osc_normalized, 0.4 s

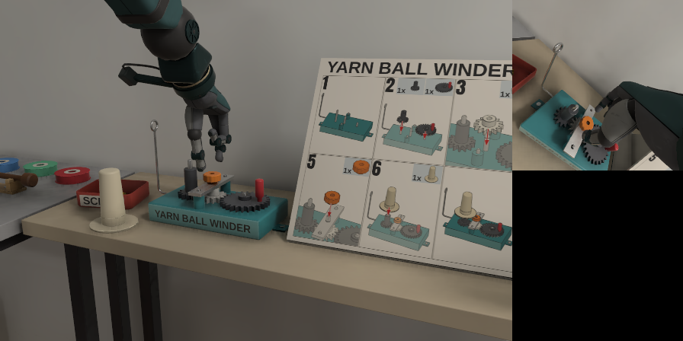R 652 -123 846, 1 0 -100, 97 -23 1, 27, tips 14 18 124, 15 76 125, 6 43 74. Base. Camera -150 -388 1062, 94 22 -27, 22 -97 -2

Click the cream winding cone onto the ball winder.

[-0.140, 0.386, 0.147, 0.004, 0.012, 0.153, 0.44, 0.000, 0.000, 0.000, 0.000, 0.000, 0.000, 0.000, 0.000, 0.000, 0.000, 0.000, 0.000]
